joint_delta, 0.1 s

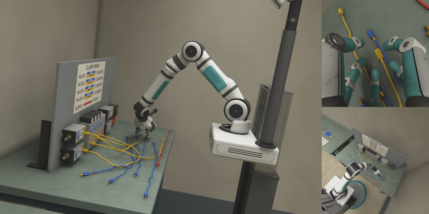R joints 13 41 110 -74 49 -42, 532 -294 43, -3 -73 -68, -2 68 -73, 59, tips 0 -45 147, 35 -11 147, 22 29 146, -19 25 145, -27 -9 156. Torso joints 702. Base. Camera 285 1620 565, 9 -98 -19, -98 -12 15

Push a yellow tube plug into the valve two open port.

R499502499500501500508t500500500i500500500m500500500r493512501l492497500 B500500500
